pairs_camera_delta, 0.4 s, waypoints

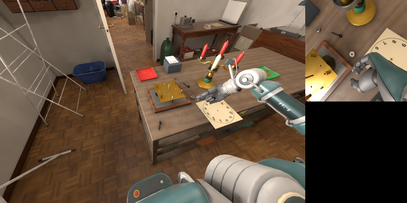R 256 -22 562, -81 37 45, 50 6 86, 18, tips 15 30 124, 24 64 125, 6 63 125, -10 40 66, -21 39 60. Base. Head -20 50. Camera 1353, 0 -64 -77

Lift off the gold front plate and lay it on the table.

position x=-4 y=+3 z=-15 rotation rx=-6.5 ry=-0.8 rz=+16.5 thumb thumb_x=+0 thumb_y=+0 thumb_z=+0 index index_x=+0 index_y=+0 index_z=+0 middle middle_x=+0 middle_y=+1 middle_z=+0 ring ring_x=+0 ring_y=+0 ring_z=-1 little little_x=+1 little_y=+0 little_z=+0 | base forward=+0 left=+0 turn_left=+0.0
